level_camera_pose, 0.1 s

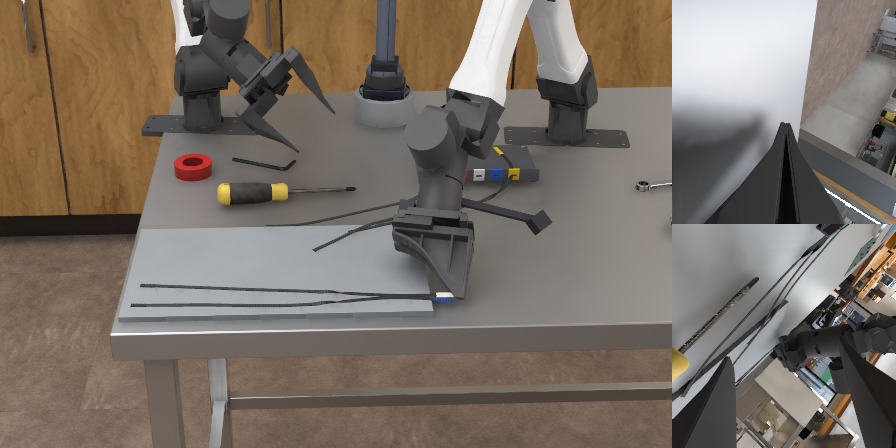R -43 673 1514, 70 47 -53, 69 -63 35, 75. L 148 745 1177, -19 56 -81, -14 -83 -54, 1. Camera 754, 0 48 88, 100 1 0
R489668628570547447569437535075 L537686544481556419486417446001

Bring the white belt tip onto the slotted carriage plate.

L539686544483556419487417445000
